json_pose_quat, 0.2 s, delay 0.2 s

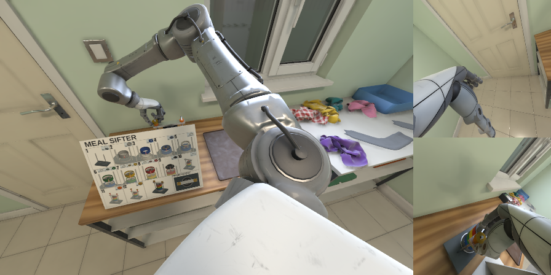R 638 -326 203, 0 0 -100, -19 -98 0, 24, tips 15 28 134, 26 68 136, 7 68 135, -11 44 71. L 489 449 372, 0 0 -100, -100 0 0, 104, tips 9 10 133, 25 -112 135, 6 -113 135, -11 -113 131. Base. Head -51 45. Camera 105 -63 627, 44 -55 -71, -78 -62 0
{"right": {"position": [0.638, -0.326, 0.203], "rotation": [0.000, 0.996, -0.093, -0.001], "gripper": 0.024, "thumb": [0.015, 0.028, 0.134], "index": [0.026, 0.068, 0.136], "middle": [0.007, 0.068, 0.135], "ring": [-0.011, 0.044, 0.071]}, "left": {"position": [0.489, 0.449, 0.372], "rotation": [0.001, 0.707, -0.707, 0.000], "gripper": 0.104, "thumb": [0.009, 0.010, 0.133], "index": [0.025, -0.112, 0.135], "middle": [0.006, -0.113, 0.135], "ring": [-0.011, -0.113, 0.131]}, "base": [0.000, 0.000, 0.000], "head": [-0.898, 0.787]}

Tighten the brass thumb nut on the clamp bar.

{"right": {"position": [0.638, -0.326, 0.201], "rotation": [0.002, 0.871, -0.492, -0.001], "gripper": 0.007, "thumb": [0.016, 0.043, 0.130], "index": [0.025, 0.062, 0.134], "middle": [0.006, 0.061, 0.132], "ring": [-0.011, 0.044, 0.066]}, "left": {"position": [0.490, 0.450, 0.371]}, "head": [-0.895, 0.786]}
